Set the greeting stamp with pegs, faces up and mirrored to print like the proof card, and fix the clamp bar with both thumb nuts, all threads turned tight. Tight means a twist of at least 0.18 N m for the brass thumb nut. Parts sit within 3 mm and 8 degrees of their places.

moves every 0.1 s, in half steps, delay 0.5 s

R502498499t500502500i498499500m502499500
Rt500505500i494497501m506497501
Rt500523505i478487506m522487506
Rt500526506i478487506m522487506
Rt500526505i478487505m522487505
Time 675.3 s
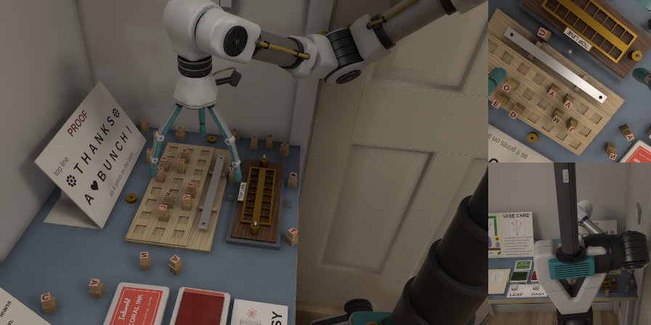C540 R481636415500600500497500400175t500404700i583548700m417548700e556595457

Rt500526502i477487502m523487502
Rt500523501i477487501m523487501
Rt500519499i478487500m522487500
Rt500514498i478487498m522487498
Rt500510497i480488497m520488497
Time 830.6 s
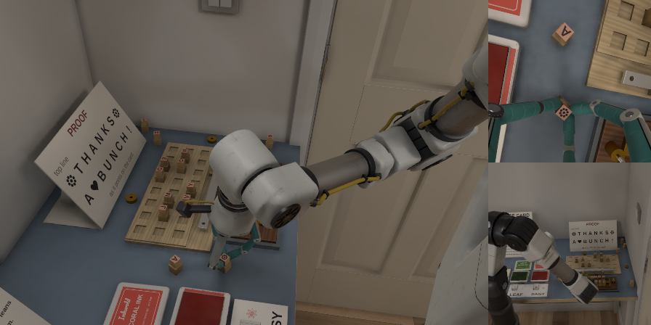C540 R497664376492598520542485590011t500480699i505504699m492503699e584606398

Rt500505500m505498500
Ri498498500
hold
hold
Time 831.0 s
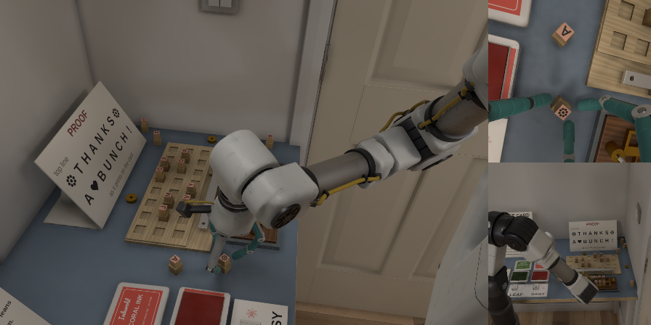C540 R497664376492598520542485590034t500468699i515510699m483509699e584606398

R500476497499494498500
R499458498499482496500
R496456498495450488500
R494472500494416481500e478452561
R493488501491394477500e476440570
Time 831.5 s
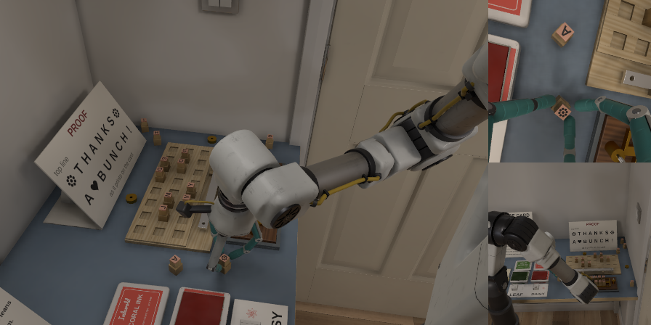C540 R497664376492598520542485590023t500473699i512507699m488507700e584606398

R494494502489384478500
R493496501486382480500
R494496500484384485500
R494498500485400489500
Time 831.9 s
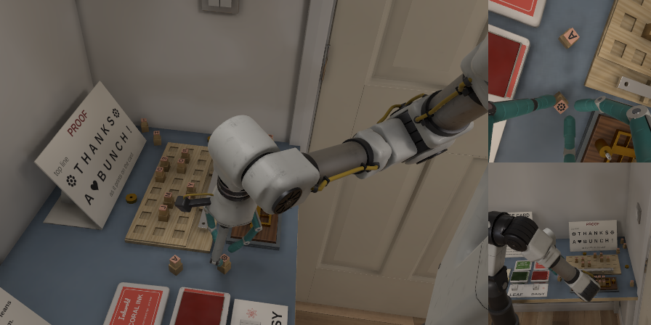C540 R496659376493598517525485596023t500473699i512507699m488507700e582605401

R494498500489422493500
R497498497493452495500
hold
hold
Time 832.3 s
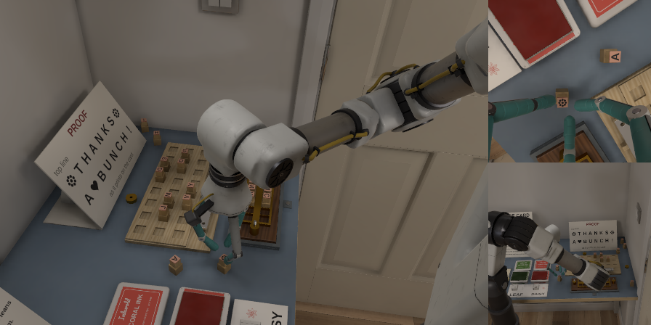C540 R495658376498600506448494585023t500473699i512507699m489507700e577593414

hold
hold
R500510497500500503500
R500522497500502503500
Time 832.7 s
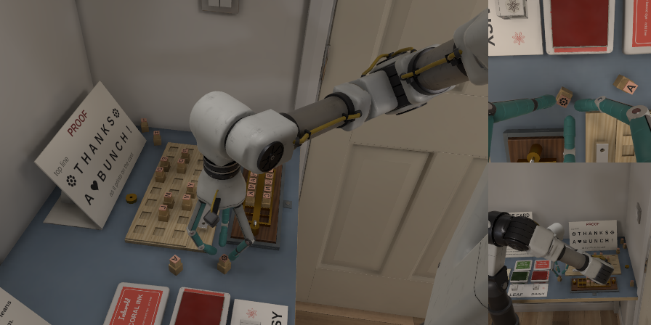C540 R494658375500600500421500562023t500473699i512507699m489507700e575589417

R500532497
R500532497
hold
R500510497
hold
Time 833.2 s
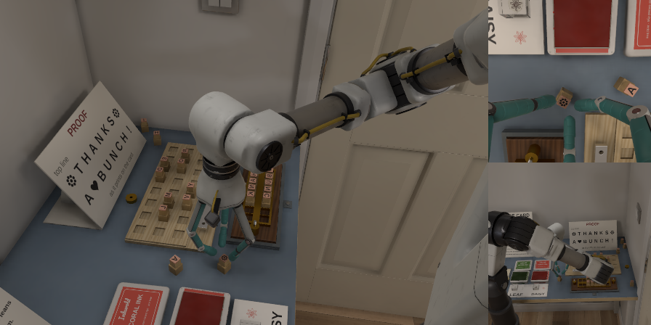C540 R494660375500600500421500561023t500473699i512507699m488507700e576589417

hold
hold
Rt500509500i494496500m506497500
hold
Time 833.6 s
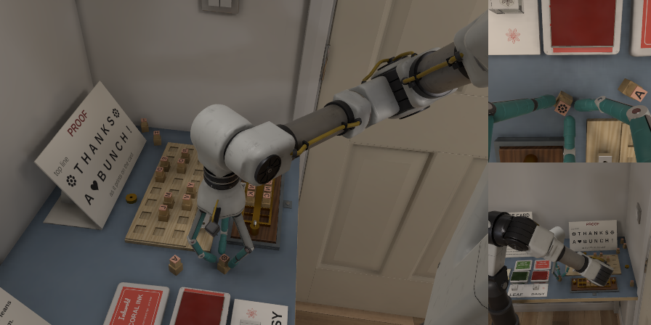C540 R494664376500600500421500562023t500473699i512507699m489507700e576590416

Rm505497500
Rt500505500i496498500m503498500
Rt500507499i495496499m504496499
Rt500510499i494495499m504495498
Rt500511498i494494498m505493497
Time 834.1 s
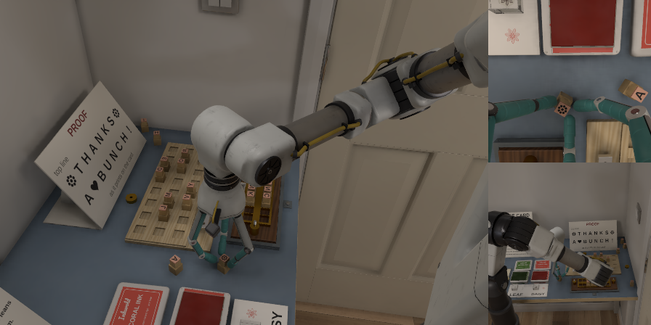C540 R494664375499600500421500562016t500478699i509505699m491505700e576591416

Rt500512498i494492497m505492497
Rt500513496i495491496m505491496
hold
hold
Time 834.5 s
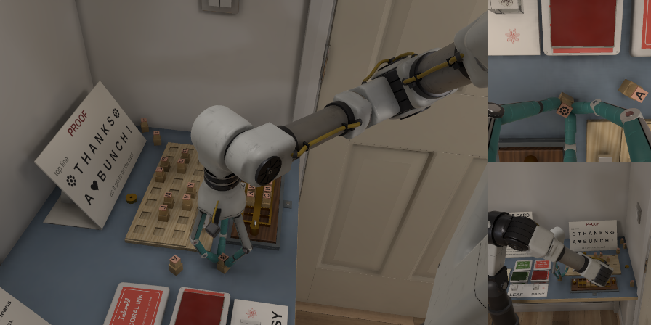C540 R494664375499600500421500562010t500481700i506505700m494505700e576591416

hold
hold
R500474497
R500446497e497478518
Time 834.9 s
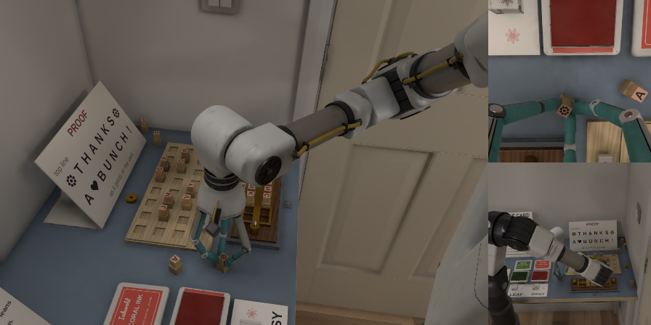C540 R494664375499600500421500562009t500481701i505504700m494504700e576591416

R500414500
R503398510500498500500
R513408544498490501500
R524430584495480504500
R535460622494472505500
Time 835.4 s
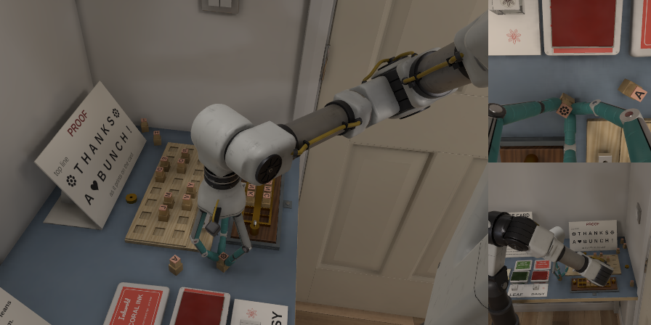C540 R494662375499600500421500562009t500481701i505504700m494504699e576590416

R539480642494466508500
R543494650494464508500
R541496651495464510500
R541496651495464510500
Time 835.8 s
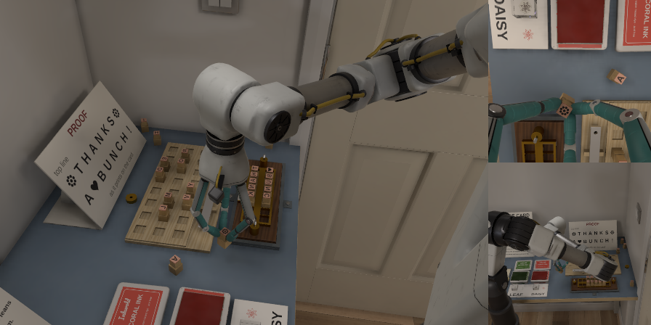C540 R495647380499600499419499559009t500481701i505504700m494504699e576584420

R541498651496466511500
R542500648496466511500
R539506642498468510500
R531528610499474508500
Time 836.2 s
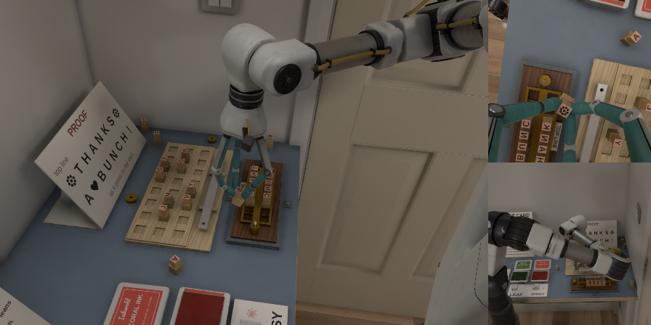C540 R503644408494600494408497539009t500481701i505504700m494504699e597564430

R521550571500482506500
R512562532
R505554512501496502500
R501534502
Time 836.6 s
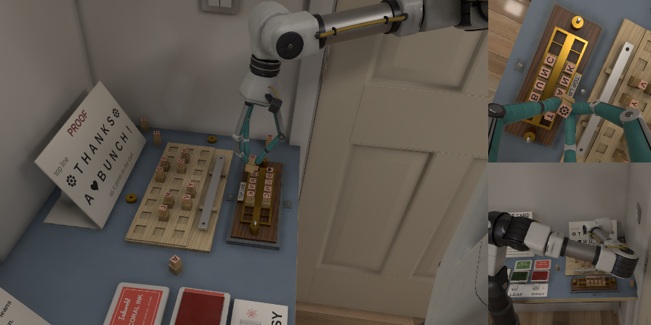C540 R509644431490599490403493522009t500481701i505504700m494504699e605554431

R500514497
hold
hold
hold
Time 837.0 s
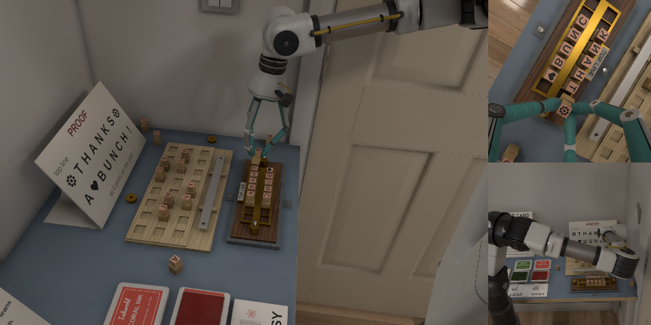C540 R512654444488598487401489512009t500481701i505504700m494504699e606554431

R500502494502500499500
R499504490
R499506490500500497500
R500504494
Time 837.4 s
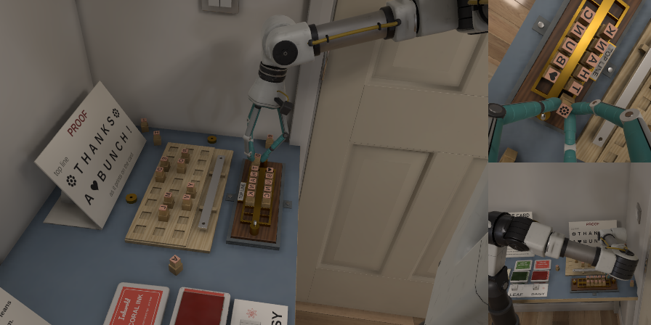C540 R512656444488599488401489511009t500481701i505504700m494504699e606555430

R500504497
R502502499
R503500497502500499500
R504500499503500497500
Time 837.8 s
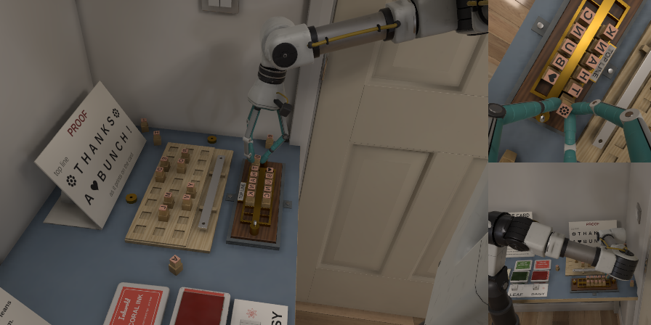C540 R512656443488599489401490511009t500481701i505504700m494504699e606555430

R499500496508500491500
R494502492511500485500e473518502
R489502491516500481500
R489504491516500481500
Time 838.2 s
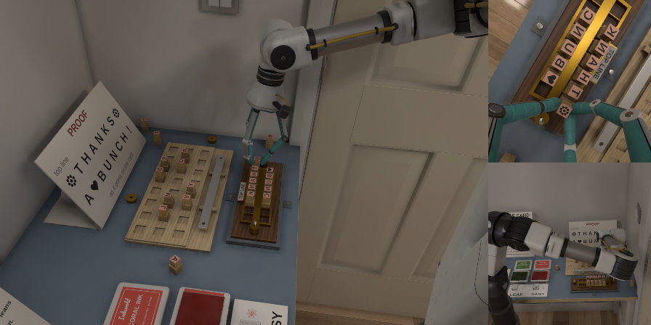C540 R512658443489599488401490511009t500481701i505504700m494504699e605556430

R492506491
R496508493505500493500
hold
hold
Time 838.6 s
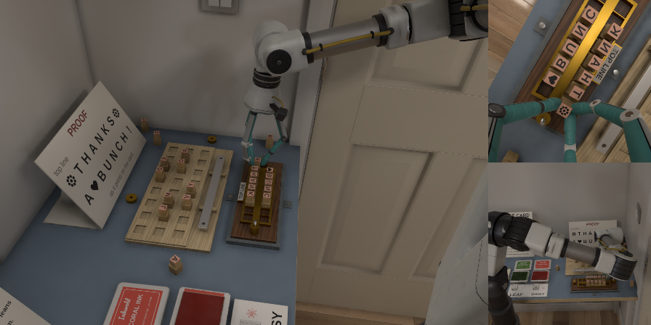C540 R512658443496600494401497511009t500481701i505504700m494504699e601559430

hold
Rt500488500i505503500m495503500
Rt500488499i508505500m491505500
Rt500489498i512507500m489507500
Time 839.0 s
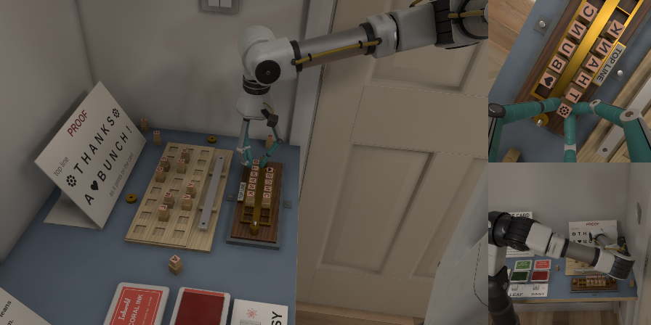C540 R511660442502600498401502511009t500481701i505504700m494504699e597562430

Rt500493499i506503500m495503500
Rt500501500i500499500m501499500
Rt500503501i496497500m504497500
Rt500505500i497497500
Rt500503500
